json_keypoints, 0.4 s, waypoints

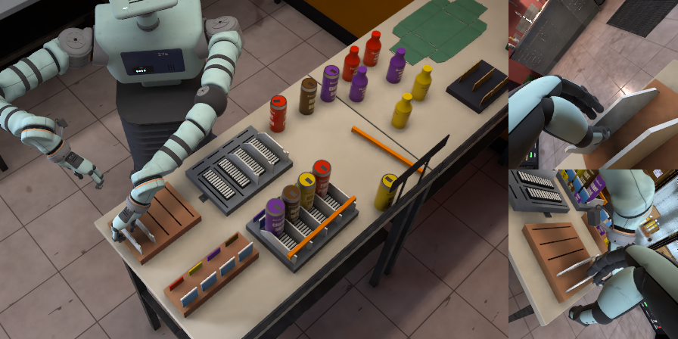R 552 -178 182, 0 0 -100, 52 85 0, 46, tips 13 10 104, 20 68 105, 5 69 105. L 664 -94 73, 0 0 -100, -60 80 0, 19, tips 12 -24 105, 20 -55 105, 5 -56 105. Base. Camera 1469 182 1511, -56 6 -82, 10 99 0
{"right": {"points": [552.1, -178.8, 302.4, 534.5, -206.8, 182.4, 569.1, -150.1, 182.5], "thumb": [12.5, 9.7, 104.5], "index": [19.7, 68.3, 105.1], "middle": [5.4, 69.2, 104.9]}, "left": {"points": [664.8, -93.7, 192.9, 652.8, -78.2, 72.9, 676.2, -109.5, 72.9], "thumb": [12.1, -23.8, 104.6], "index": [19.8, -55.2, 105.4], "middle": [5.5, -55.6, 104.9]}, "base": [0.0, 0.0, 0.000]}

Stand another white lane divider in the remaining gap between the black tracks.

{"right": {"points": [552.0, -179.3, 302.4, 534.3, -207.2, 182.3, 568.9, -150.4, 182.5], "thumb": [12.1, 9.4, 104.5], "index": [19.7, 68.1, 105.1], "middle": [5.3, 69.7, 104.9]}, "left": {"points": [664.0, -94.4, 184.1, 652.3, -79.0, 64.1, 675.7, -110.3, 64.1], "thumb": [12.3, -23.7, 104.6], "middle": [5.5, -55.6, 104.8]}, "base": [0.1, -0.1, 0.000]}
